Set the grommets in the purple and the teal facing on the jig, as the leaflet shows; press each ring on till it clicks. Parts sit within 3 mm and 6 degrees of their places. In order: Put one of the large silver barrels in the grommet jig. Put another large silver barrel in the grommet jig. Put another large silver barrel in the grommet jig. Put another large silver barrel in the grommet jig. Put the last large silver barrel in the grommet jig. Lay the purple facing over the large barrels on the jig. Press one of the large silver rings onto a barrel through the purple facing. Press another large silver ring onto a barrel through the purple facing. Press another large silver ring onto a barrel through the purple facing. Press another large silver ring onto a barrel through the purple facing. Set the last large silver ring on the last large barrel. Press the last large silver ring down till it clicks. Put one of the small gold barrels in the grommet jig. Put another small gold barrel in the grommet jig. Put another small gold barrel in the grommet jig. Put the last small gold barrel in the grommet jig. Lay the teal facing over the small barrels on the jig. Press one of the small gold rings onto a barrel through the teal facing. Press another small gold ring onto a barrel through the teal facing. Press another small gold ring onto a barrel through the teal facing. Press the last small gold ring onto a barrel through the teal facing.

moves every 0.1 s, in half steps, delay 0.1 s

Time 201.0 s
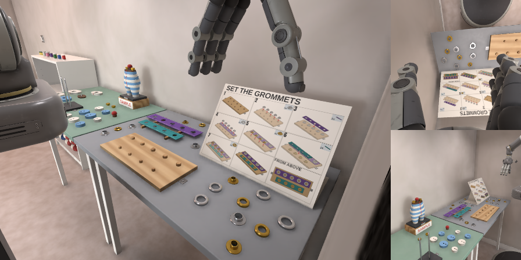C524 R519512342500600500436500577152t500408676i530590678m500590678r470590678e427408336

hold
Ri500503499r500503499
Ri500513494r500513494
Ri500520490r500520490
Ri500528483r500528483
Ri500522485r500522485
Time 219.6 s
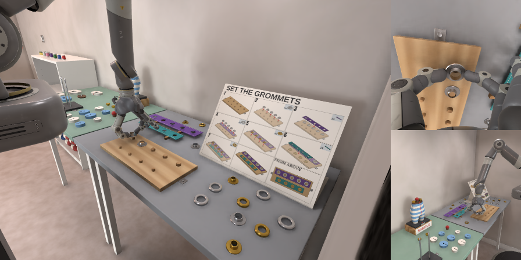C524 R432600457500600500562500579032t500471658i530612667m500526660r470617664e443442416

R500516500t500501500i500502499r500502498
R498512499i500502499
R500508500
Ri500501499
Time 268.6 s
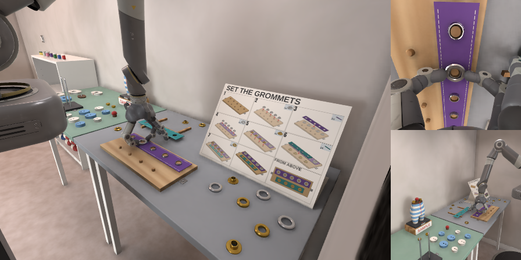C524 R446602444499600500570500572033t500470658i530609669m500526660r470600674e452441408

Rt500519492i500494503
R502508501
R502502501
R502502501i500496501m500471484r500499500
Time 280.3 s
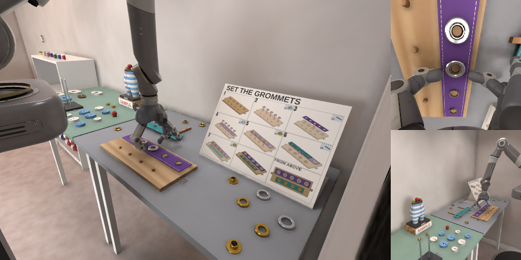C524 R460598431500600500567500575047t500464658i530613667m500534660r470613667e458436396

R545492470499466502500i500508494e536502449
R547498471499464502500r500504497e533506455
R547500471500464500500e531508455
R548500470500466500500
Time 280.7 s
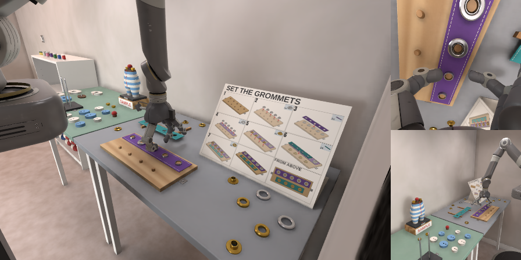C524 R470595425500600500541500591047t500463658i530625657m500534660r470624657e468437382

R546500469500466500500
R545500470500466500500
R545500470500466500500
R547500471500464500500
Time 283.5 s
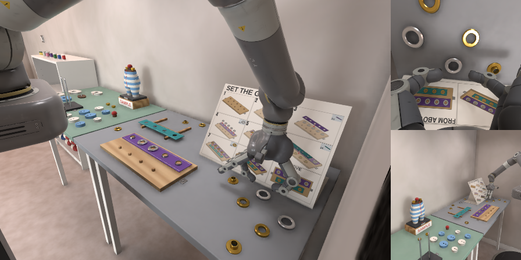C524 R551599373499600500421499562047t500463658i530625657m500534660r470625657e490466328

hold
hold
hold
R501508503
R502518504
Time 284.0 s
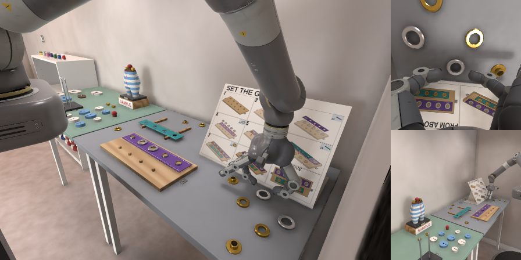C524 R551600373500600500421500562047t500463658i530625657m500534660r470625657e491468328

R501526503
R500530500
R500524500
R500516500
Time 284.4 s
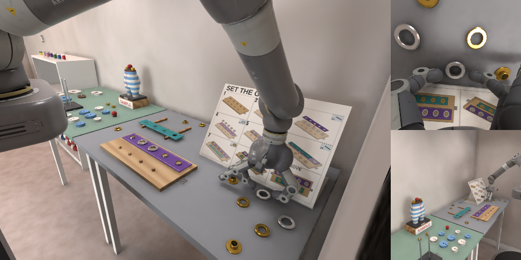C524 R552605373500600500421500562047t500463658i530625657m500534660r470625657e492471329

hold
R500502500
hold
hold
Rt500504500m500496500
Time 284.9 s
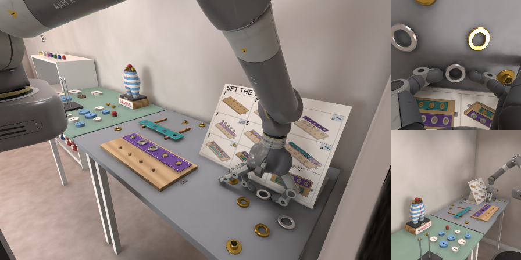C524 R552608373500600500421500562047t500463658i530625657m500534659r470625657e493472330

hold
hold
Rt500506500m500496500
Rm500496501
Rt500505500m500496501
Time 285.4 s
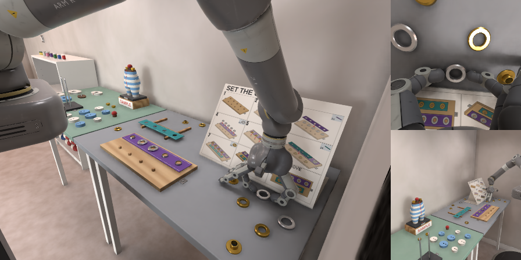C524 R552608373500600500421500562039t500467658i530625657m500530659r470625657e493472330

Rt500499500m500500501
Rt500500499i500498501m500497499r500498501
R500500500i500495504r500495504
R500496500t500502499i500493506m500496498r500493506
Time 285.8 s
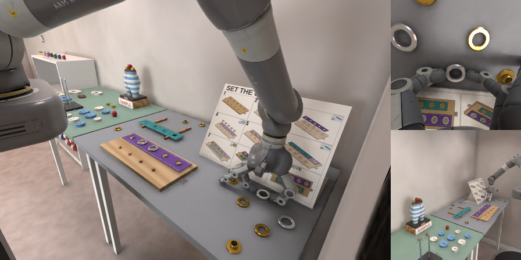C524 R552608373500600500421500562035t500469658i530623658m500528660r470623659e493472330

R500490500i500492506m500496499r500492506
R500482500t500503500i500492506r500492506
R497474501500502500500i500492506r500493505
R490458506500508500500i500492505r500492505
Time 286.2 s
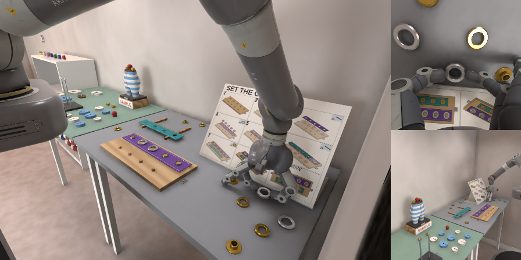C524 R552604373500600500422500562034t500470658i530613666m500527660r470613666e491469329

R479446513500514500500t500503499
R453458529500522500500m500496499r500494503e481452505
R428480541499530502500i500498501r500497502
R416494549499534502500
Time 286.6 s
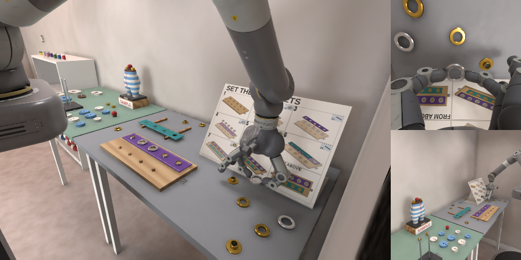C524 R544596378500600500431500572034t500470658i530607670m500527660r470606670e488461330

R412498553500536500500
R410498552502536501500
R410498552501536503500
R412500553501536503500e486470548
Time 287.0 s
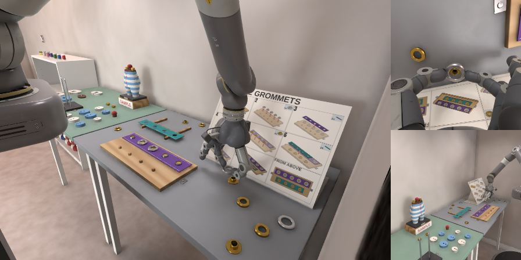C524 R524595389500600500453500588033t500470658i530606670m500527660r470605671e485451338

R412502553499534502500e485472549
R412500553500534500500e482472554
R410500552500536500500
R411500550501536503500
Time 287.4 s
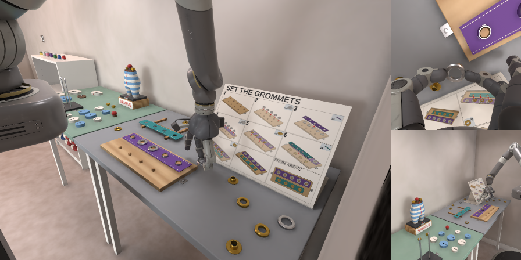C524 R505595401501600500479500598033t500470658i530606670m500527660r470605671e481444350

R412500553501536503500
R411500550500536500500
R414500549500534500500
R423502545500530500500
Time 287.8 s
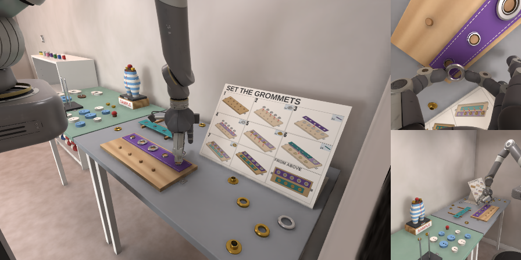C524 R485595412500600500506500600033t500470658i530606670m500526660r470605671e474438367

R435508536499526502500
R458512524501518503500
R477512512502510501500
R491508504
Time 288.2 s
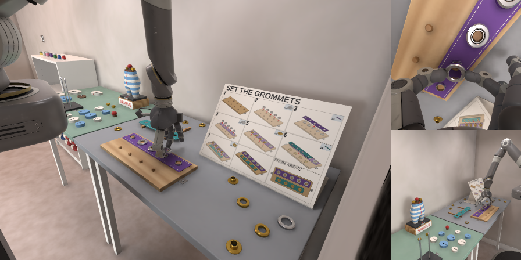C524 R473597419500600500523500597033t500470658i530606670m500526660r470605671e468437380

hold
hold
hold
R501508498t500507497i500501499m500490496r500502499
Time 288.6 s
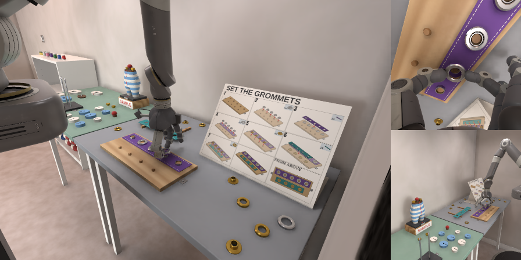C524 R472598420500600500524500597033t500470658i530606670m500526660r470605671e468437382

R503516499t500513494i500501500m500481491r500501499e510514506
R502518501t500517492i500497502m500475487r500497501
R500514500t500518491i500494504r500494503
R500512500t500519490i500493504m500474486r500493504
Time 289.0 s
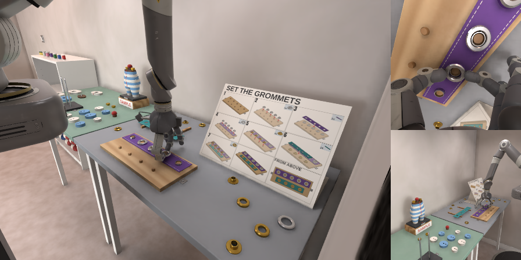C524 R473601420500600500524500597032t500470659i530604672m500526659r470603672e470440384

R500512500t500520490i500494503m500473486r500494503
R500516500i500495502m500472485r500495503
R500520500i500496502r500496502
hold
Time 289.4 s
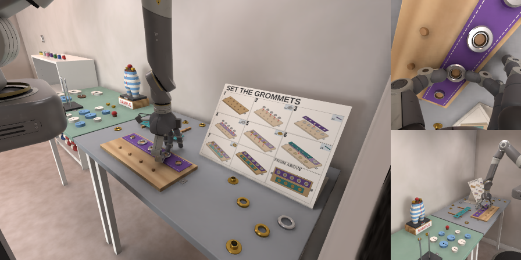C524 R473602419500600500524500597033t500471657i530598675m500527660r470598675e470440385

Rt500518492i500497501r500498501
R501508503
R501502503
R502500501
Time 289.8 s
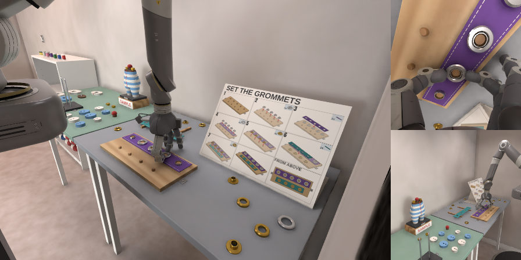C524 R473602419500600500524500597033t500471657i530594676m500527660r470595676e470440385

hold
hold
hold
hold
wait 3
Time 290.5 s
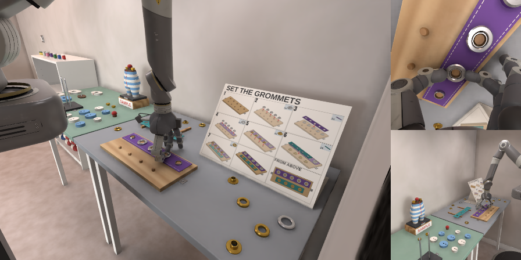C524 R473602419500600500524500597032t500471658i530594676m500527660r470595676e470440385

hold
Rt500515493m500476488
R502500501t500506498m500490497
Rt500499500m500501500
Rt500498500m500502500
R500498500t500496500m500504500
R500496500t500495500m500505500
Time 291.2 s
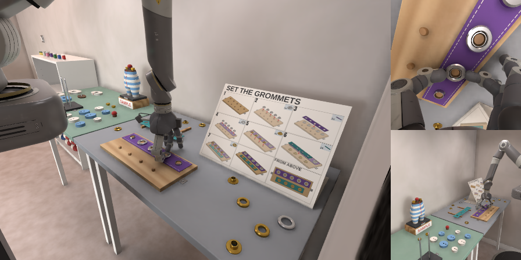C524 R473602420500600500524500597034t500470658i530594676m500527660r470595676e470440385

R500490500t500494500i500513493m500506500r500513493
R501482503i500520489r500519489
R511474520500490500500r500523485
R523470544500480500500i500514491r500517488
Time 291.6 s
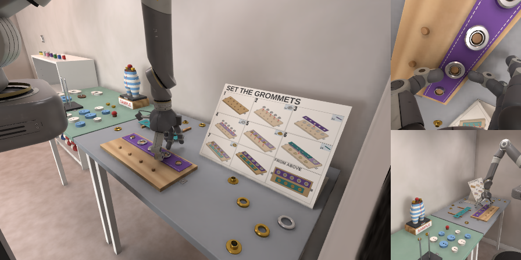C524 R473599420500600500523500597046t500464658i530608669m500533660r470609669e469439383

R535480567500472500500i500512491r500511491
R545494582499466502500i500510492r500506495
R549500591500464500500r500504497
R549500591500466500500i500503497
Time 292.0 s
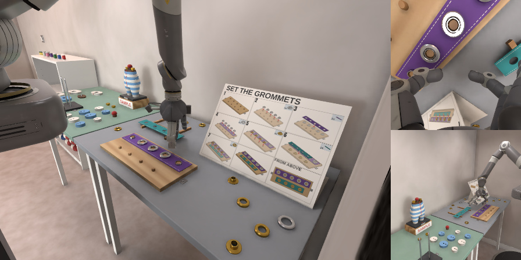C524 R483595438500600500497500600047t500464658i530623658m500534660r470624658e475445382

R547500590500466500500e527554525
R548500593501464498500i500501499e522556529
R551500592501464498500
R549500591501464498500
